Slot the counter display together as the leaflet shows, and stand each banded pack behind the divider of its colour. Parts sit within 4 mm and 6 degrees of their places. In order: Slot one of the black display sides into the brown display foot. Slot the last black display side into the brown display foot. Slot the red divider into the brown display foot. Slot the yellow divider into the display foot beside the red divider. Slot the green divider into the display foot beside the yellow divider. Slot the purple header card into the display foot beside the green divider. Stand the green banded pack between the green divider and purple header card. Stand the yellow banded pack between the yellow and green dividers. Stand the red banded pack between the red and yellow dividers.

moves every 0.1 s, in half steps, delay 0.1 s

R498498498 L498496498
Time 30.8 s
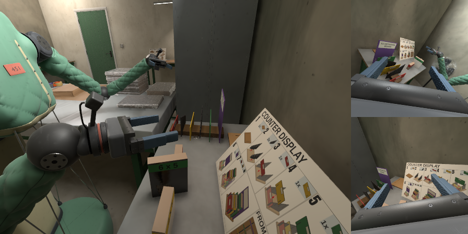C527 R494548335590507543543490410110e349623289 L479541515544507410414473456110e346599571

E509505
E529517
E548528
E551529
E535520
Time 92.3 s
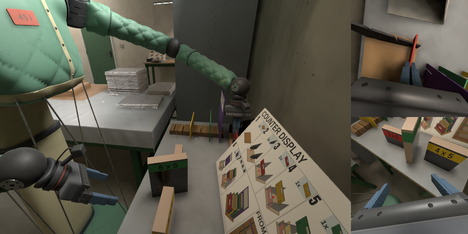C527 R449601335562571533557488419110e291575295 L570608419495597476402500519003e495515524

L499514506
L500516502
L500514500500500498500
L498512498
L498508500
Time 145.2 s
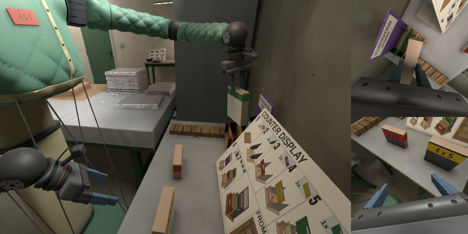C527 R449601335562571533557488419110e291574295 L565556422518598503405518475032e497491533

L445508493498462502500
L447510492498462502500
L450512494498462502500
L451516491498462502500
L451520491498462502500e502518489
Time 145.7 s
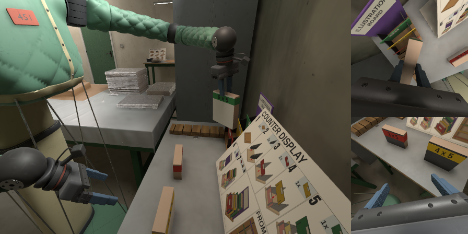C527 R449601335562571533557488419110e291574295 L551560421513599507419515443032e496496533

L455520491498462502500e502518489
L458522492498462502500e500522490
L458526492498462502500e500526488
L460530492498462502500
L464532491498462502500
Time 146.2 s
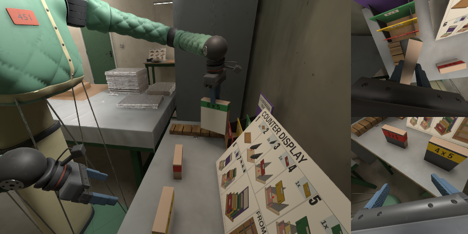C527 R449601335562571533557488419110e291574295 L541567419508599510442513420032e495500532

L469534490500462502500
L473538489500464502500
L473546489498464502500
L475548489498466500500
L482544491498476500500
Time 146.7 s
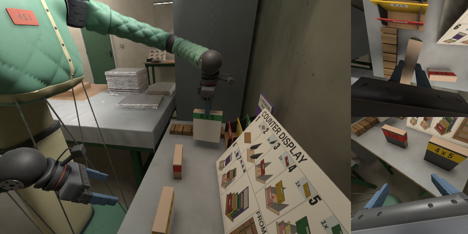C527 R449601335562571533557488419110e291574295 L534579416503599511472511405032e494509530

L487538495500488500500
L494522499
L496512501
L500504500
L498504498500500500500
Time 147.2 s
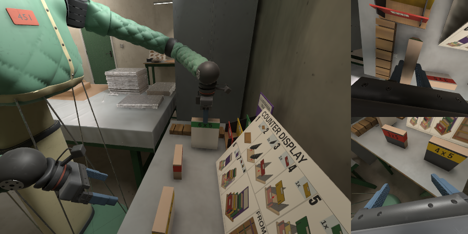C527 R449601335562571533557488419110e291574296 L532588415502599511481511402031e493515528

hold
hold
L498496500
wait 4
L498496500
hold
hold
L498498500500500500521
hold
hold
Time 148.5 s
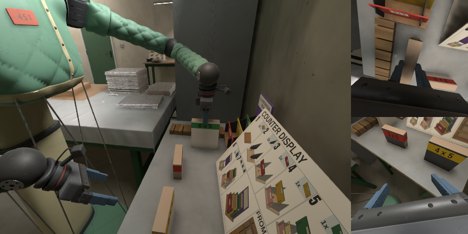C527 R449601335562571533557488419110e291575295 L532589415502599510481510402031e492516528

L498498500
hold
hold
L498496500494500501500
L498496500482500504500
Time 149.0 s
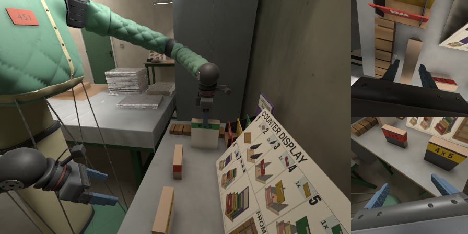C527 R449601335562571533557488419110e291575295 L532589415502599510481510402053e492516528

L498496500472498504500
L496498503470498504500e473502538
L498496502478500504500
hold
L498498498498500500500
